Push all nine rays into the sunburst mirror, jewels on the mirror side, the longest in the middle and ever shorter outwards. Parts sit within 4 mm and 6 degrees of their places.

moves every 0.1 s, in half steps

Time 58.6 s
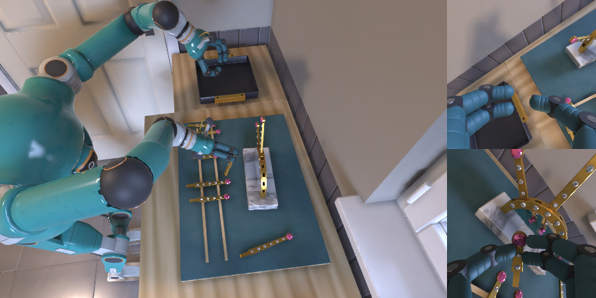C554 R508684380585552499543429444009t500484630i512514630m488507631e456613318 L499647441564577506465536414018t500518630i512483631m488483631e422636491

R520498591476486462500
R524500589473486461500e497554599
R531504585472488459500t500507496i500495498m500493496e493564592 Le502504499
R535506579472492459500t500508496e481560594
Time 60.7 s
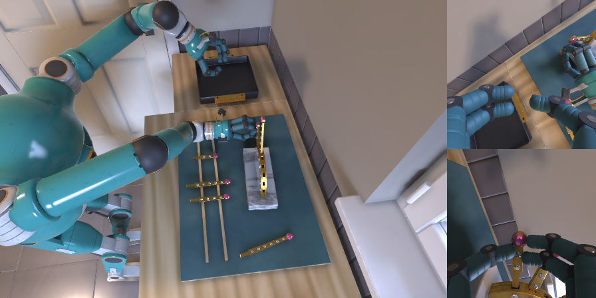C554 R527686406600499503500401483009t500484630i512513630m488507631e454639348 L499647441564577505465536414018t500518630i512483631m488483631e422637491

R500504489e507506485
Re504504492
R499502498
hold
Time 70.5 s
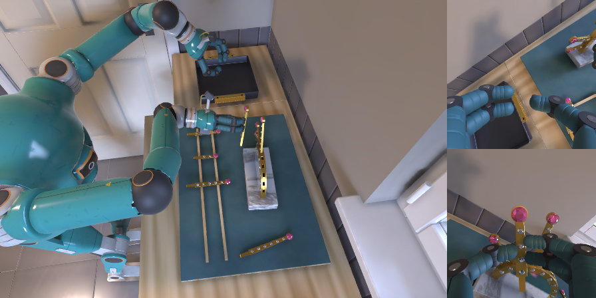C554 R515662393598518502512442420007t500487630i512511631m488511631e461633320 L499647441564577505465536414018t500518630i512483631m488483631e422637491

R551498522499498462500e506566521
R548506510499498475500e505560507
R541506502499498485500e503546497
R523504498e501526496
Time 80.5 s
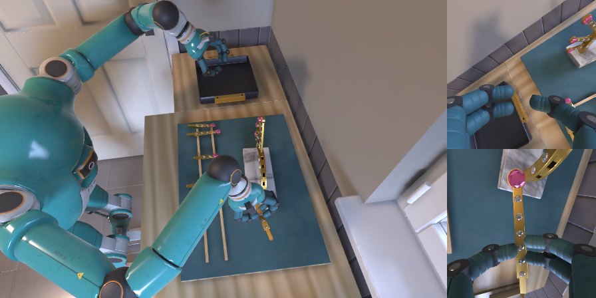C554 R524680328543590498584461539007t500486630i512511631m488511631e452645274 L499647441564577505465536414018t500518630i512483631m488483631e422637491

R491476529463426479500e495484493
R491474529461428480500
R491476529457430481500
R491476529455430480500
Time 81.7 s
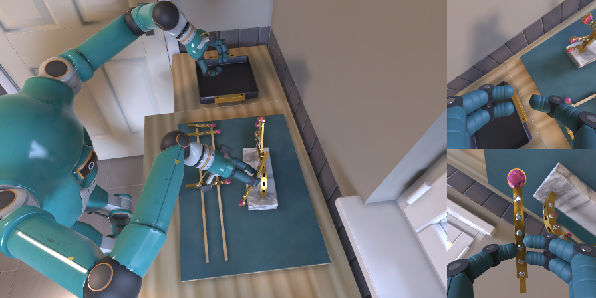C554 R520664348582557499461557573007t500486630i512511631m488511631e452632276 L499647441564577505465536414018t500518630i512483631m488483631e422637491

R494480530433454480500
R496482529429456479500
R498482529426460478500
R498484529426462478500
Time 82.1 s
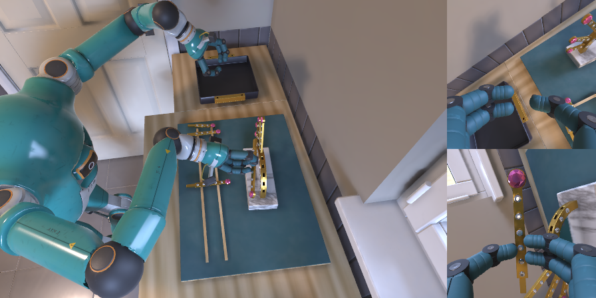C554 R519659354591542499458589517007t500486630i512511631m488511631e453627281 L499647441564577505465536414018t500518630i512483631m488483631e422637491

R498484529424466479500e504470528
R499484528422470479500e505468537
R502484529422472477500e504468539
R504488528422476477500e504472541
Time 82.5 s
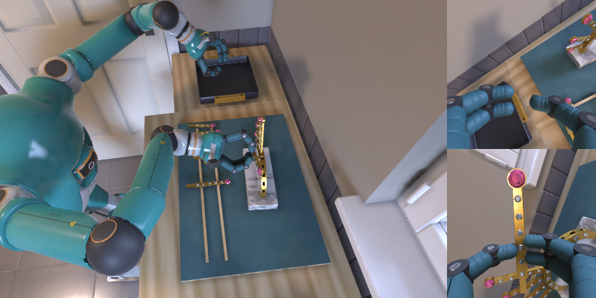C554 R519655361597526500477586455007t500486630i512511631m488511631e454620288 L499647441564577505465536414018t500518630i512483631m488483631e422636491

R505490526420480478500e503472544
R507488525420484478500e500466547
R509492524418486479500
R513494525418490479500
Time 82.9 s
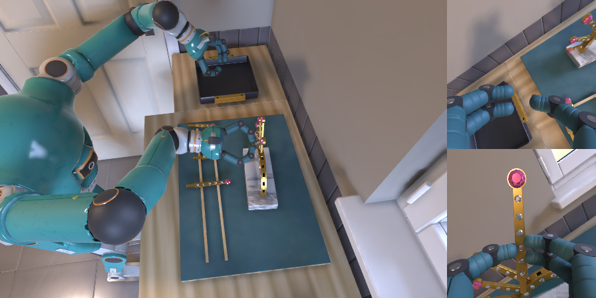C554 R521653367600510501496544410007t500486630i512511631m488511631e454614299 L499647441564577505465536414018t500518630i512483631m488483631e422637491

R518498521424494479500
R523502515436496481500
R525506510455498487500
R526510508472500493500
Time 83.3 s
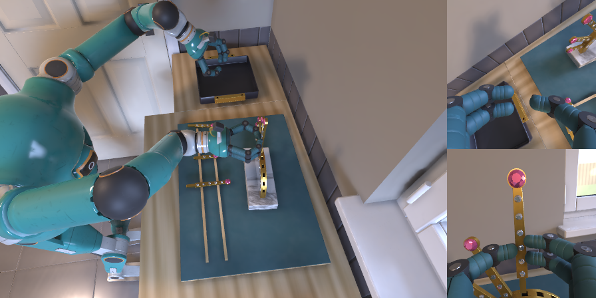C554 R526653370600497501501503400007t500486630i512511631m488511631e455612309 L499647441564577505465536414018t500518630i512483631m488483631e422637491

R518508504
hold
R500500500500500500500
hold
R500502500
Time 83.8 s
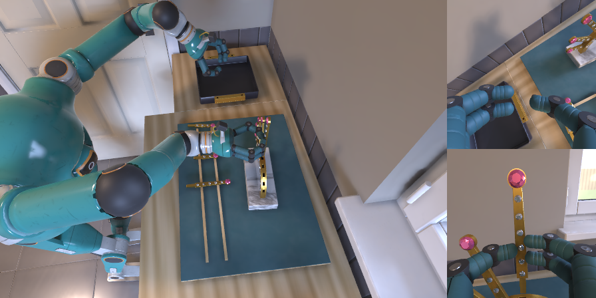C554 R528654370600497501501500400007t500486630i512511631m488511631e455612311 L499647441564577505465536414018t500518630i512483631m488483631e422637491

R498508501
R496512501501498502500
R496514501
R500512500
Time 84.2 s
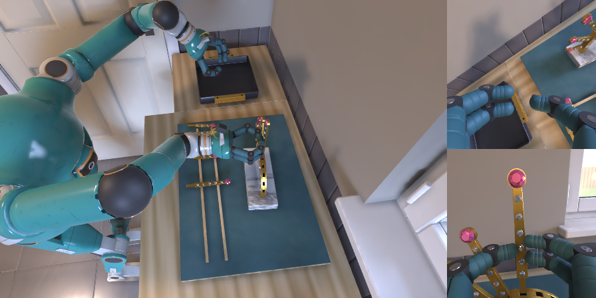C554 R527657370600497502502500400007t500486630i512511631m488511631e456613311 L499647441564577505465536414018t500518630i512483631m488483631e422637491

R501512502t500509494i500494497m500493496
R500512500
hold
hold
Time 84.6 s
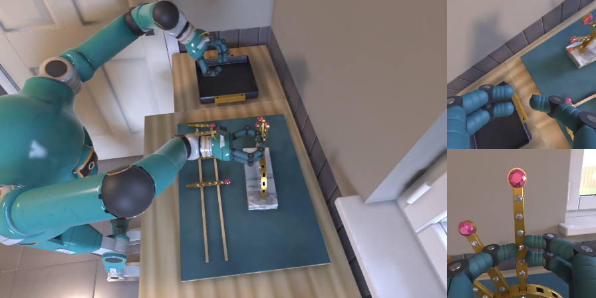C554 R528658370600497502502500400007t500487630i512511631m488511631e456615311 L499647441564577505465536414018t500518630i512483631m488483631e422637491

R500500500
hold
R500502500
R500508500
R500514500
R500518500
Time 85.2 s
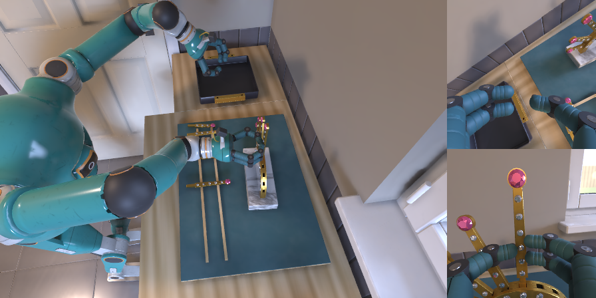C554 R528661370600497502502500400007t500487630i512511631m488511631e457616312 L499647441564577505465536414018t500518630i512483631m488483631e422637491

R500518500
R500516500
R500512500t500507496i500496498m500495497
R500508500t500502498i500498499m500498499
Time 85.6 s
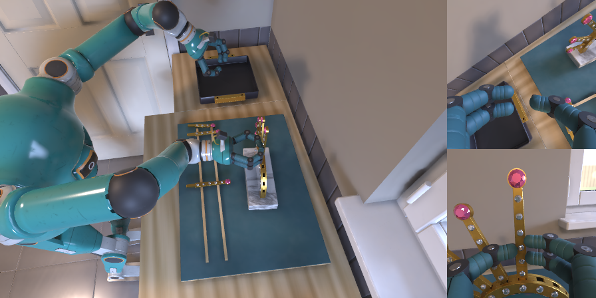C554 R528664370600497502502500400007t500486630i512511631m488511631e458618312 L499647441564577505465536414018t500518630i512483631m488483631e422637491

Rt500499500i500501500m500501500
Rt500498500i500502500m500502500
Rt500496500i500504500m500504500
Rt500495500i500506500m500505500
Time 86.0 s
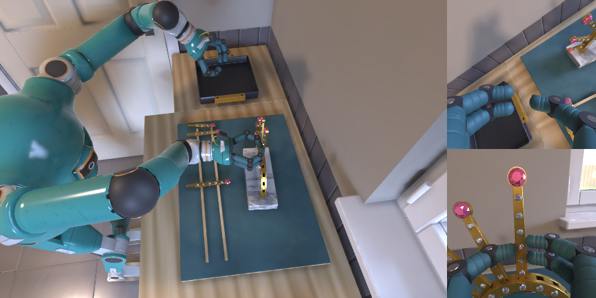C554 R528664370600497502502500400013t500484630i512514631m488514631e458618313 L499647441564577505465536414018t500518630i512483631m488483631e422637491

Rt500497500
hold
Ri500501500
Rt500500499
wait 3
R487500498 L495512493495494508500
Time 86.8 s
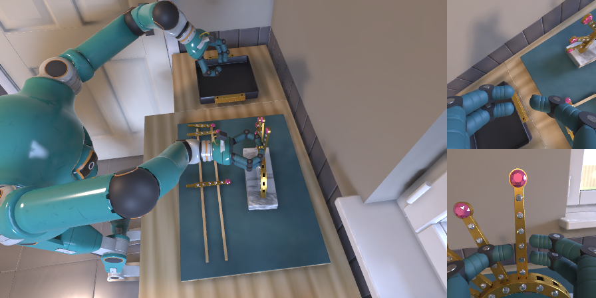C554 R528664370600497502502500400018t500482629i512517631m488517631e458618313 L499647441564577505465536414018t500518630i512483631m488483631e422637491

R471498496503500501500t500496500i500504499m500504499 L490524484489486517500
R457488481515500507500t500489501i500511499m500511499 L482538475487480524500
R449480465529502515500i500510500 L478550468485478529500
R454476442542506521500m500507500 L474558465486476531500e522498477
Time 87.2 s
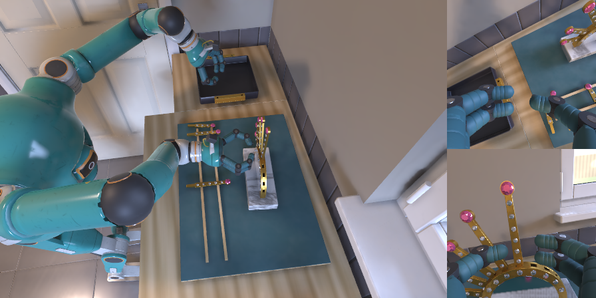C554 R519662366600503502501512401035t500473630i512525630m488525630e456615306 L495655435549587505472521406018t500518630i512483631m488483631e427639486

R465474426553510528500 L474564463486474533500e515484482
R476474417555512529500 L474564463488472532500e518488479
R486476414555514529500t500500499 L474570463490472531500e525512474
R492476414553518528500 L474570465490472531500e520508478
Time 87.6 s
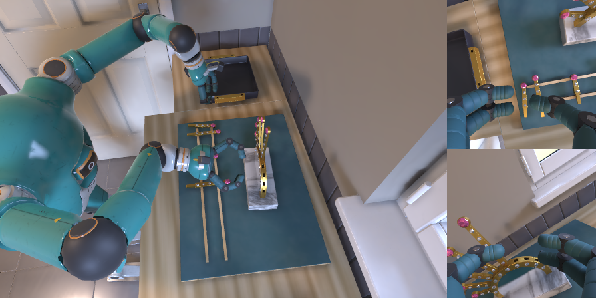C554 R513657349597524499486549414040t500471630i512528631m488528630e448612282 L488670427526596504489507401018t500518630i512483631m488483631e432638482

R495478410553522528500 L475574466492472531500e521512475
R497478410551524528500 L482570473495476527500e523526475
R500478411551526528500 L486566478498480524500e520532478
R501480410548530527500 L491558486497486516500e514526484
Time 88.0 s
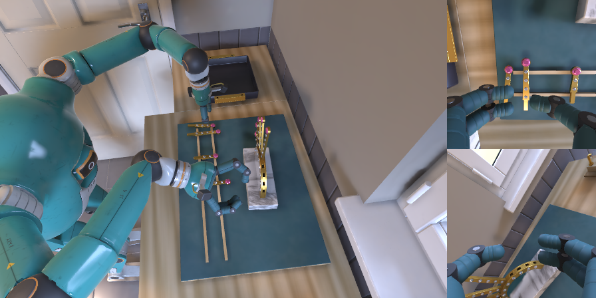C554 R512653331590543496463571439040t500471629i512528631m488528630e434612262 L484684421506600503505503400018t500518630i512483631m488483631e436643477

R501478410547534525500 L495542493499492509500
R502480412546536526500 L497526497
R505482415544538527500
R506482423540538524500
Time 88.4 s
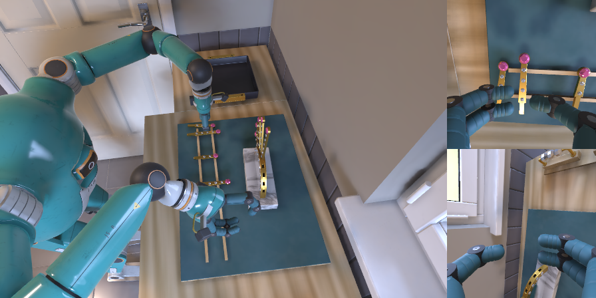C554 R512648309576564493435575486040t500471629i512528631m488528630e424614252 L482692419500600503510503401018t500518630i512483631m488483631e437645476

R506486434533536522500e481496490
R503490450526530518500
R502492465520524514500
R502496482509514507500
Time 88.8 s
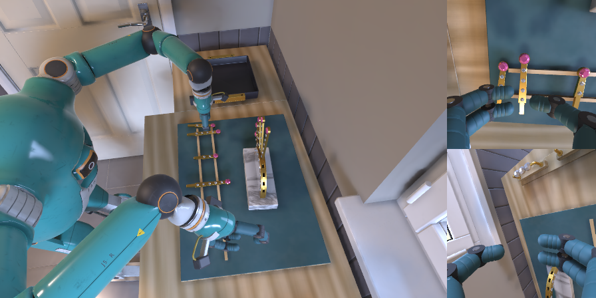C554 R513646297565576493426565517040t500471629i512528631m488528630e421613251 L482692420500600503510503401018t500518630i512483631m488483631e437645476

R501500496
hold
hold
hold
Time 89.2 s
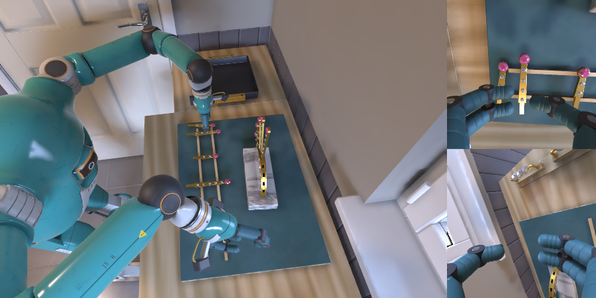C554 R513646296564577492426564519040t500471629i512528631m488528630e422613251 L482692420500600503510503401018t500518630i512483631m488483631e437645476

L498516501
L497534499500498500500
L497546499
L497550499
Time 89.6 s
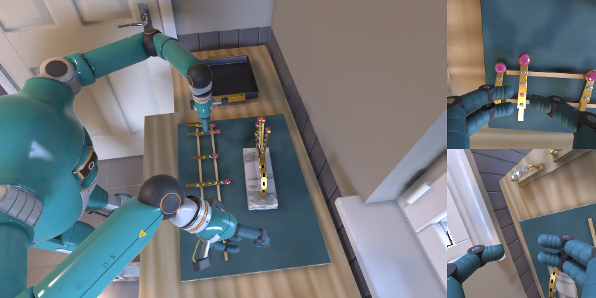C554 R513646296564577491426564519040t500471629i512528631m488528630e422613251 L482698419500600503511503401018t500518630i512483631m488483631e436649476

L497542499
L499530498
L500522500
L500516500
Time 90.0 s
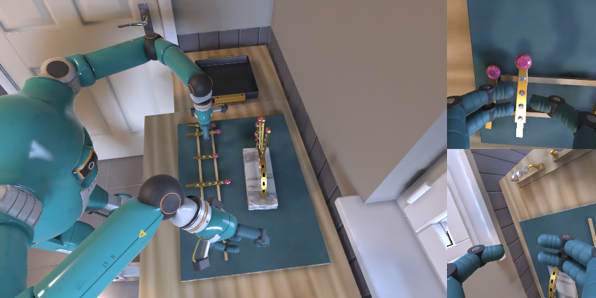C554 R513646296564577491426564519040t500471629i512528631m488528630e422613251 L482705419500600503511503401018t500518630i512483631m488483631e436653476

L500508500
hold
hold
Lt500494500i500505500m500505500
hold
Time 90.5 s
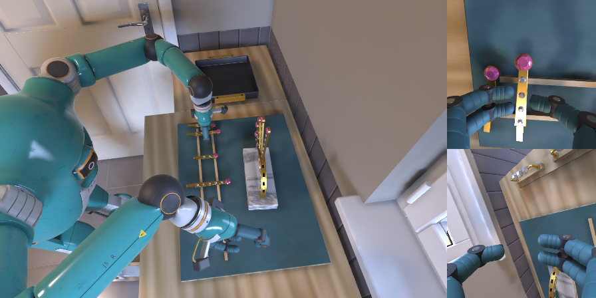C554 R513646296564577491426564519040t500471629i512528631m488528630e422613251 L482707419500600503511503401016t500517630i512484631m488484631e436653476

Lt500494500i500505500m500505500
Lt500496500i500505500m500505500
Lt500501499i500501499m500501499
Lt500498497i500503498m500503498
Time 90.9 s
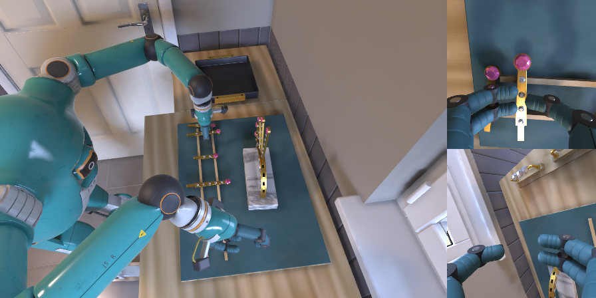C554 R513646296564577491426564519040t500471629i512528631m488528630e422613251 L482706419500600503511503401008t500513631i512488631m488488631e436653476

L500498500i500502498
L500490500t500497498i500502499
L500480500t500496498m500503499
L500470500i500503499
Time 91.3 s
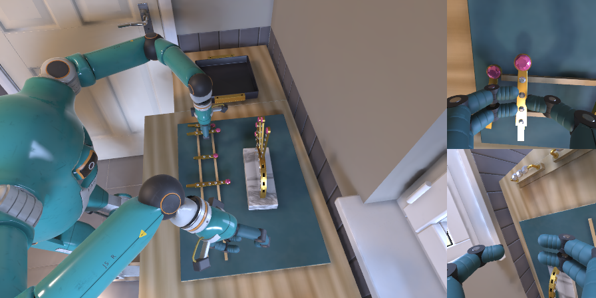C554 R513646296564577491426564519040t500471629i512528631m488528630e422613251 L482704419500600503511503401008t500513629i512489630m488488630e436652476

L500472500t500495498m500504499
L500486500t500495497i500504498m500505498
hold
Lt500493496i500505497m500506497
